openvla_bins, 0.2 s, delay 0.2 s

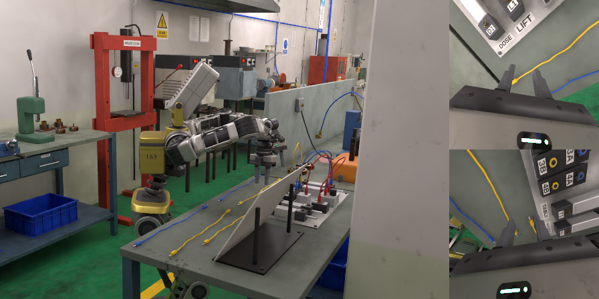R 166 143 1986, -5 99 11, 82 11 -57, 38. L 271 79 2237, 18 98 9, -97 19 -13, 38. Base. Camera 672, 4 -97 -22

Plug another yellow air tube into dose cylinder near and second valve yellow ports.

117 131 123 111 123 140 87 125 129 138 155 141 131 87 128 128 128
